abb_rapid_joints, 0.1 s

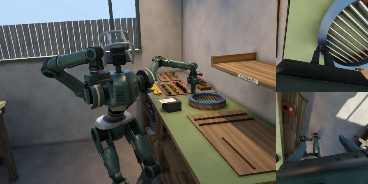R joints -14 133 38 94 -47 101 -152, 383 -323 315, 0 0 -100, 0 -100 0, 110. L joints 65 132 -76 103 -75 81 43, 133 629 78, 0 1 -100, 95 -32 0, 15. Torso joints 315. Base. Camera 1287 -749 623, -78 56 -28, 59 80 -7
T_ROB_R: MoveAbsJ [-14.2,133.0,37.8,93.6,-46.5,101.4,-151.8], vmax, fine, tool0;
T_ROB_R: g_MoveTo 110.0;
T_ROB_L: MoveAbsJ [64.9,131.8,-75.9,103.3,-75.2,81.1,43.5], vmax, fine, tool0;
T_ROB_L: g_MoveTo 14.9;
Set_torso [315.2];
Set_base [0.0,0.0,0.0];

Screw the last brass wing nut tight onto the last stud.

T_ROB_R: MoveAbsJ [-14.2,132.9,37.8,93.7,-46.6,101.4,-151.7], vmax, fine, tool0;
T_ROB_L: MoveAbsJ [66.6,131.5,-76.3,103.2,-76.1,82.1,26.2], vmax, fine, tool0;
T_ROB_L: g_MoveTo 0.3;
Set_base [0.1,0.0,0.0];
